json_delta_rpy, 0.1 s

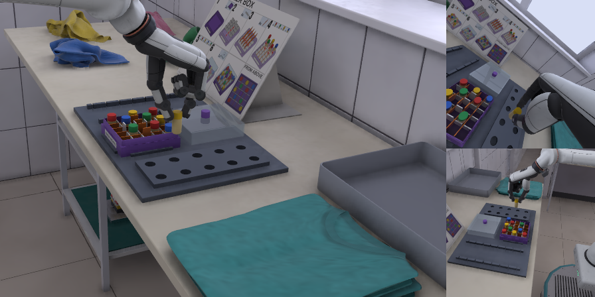R 604 -65 996, 5 0 -100, 100 0 5, 5, tips 21 48 177, 22 86 178, 9 63 98, -14 58 87, -31 57 79. Base. Camera 138 -1096 1460, 44 79 -43, 88 -47 5

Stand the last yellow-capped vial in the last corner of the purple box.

{"arm": {"position": {"x": -15.2, "y": 17.6, "z": 0.7}, "grip": 0.00}}
